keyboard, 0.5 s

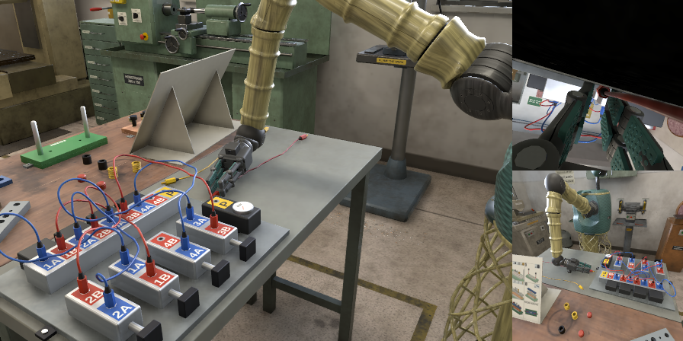R -107 519 1034, -37 26 -89, 92 0 -39, 22. Camera 548, 0 42 91, 100 1 0

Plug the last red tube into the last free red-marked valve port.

> d3 s6 x22
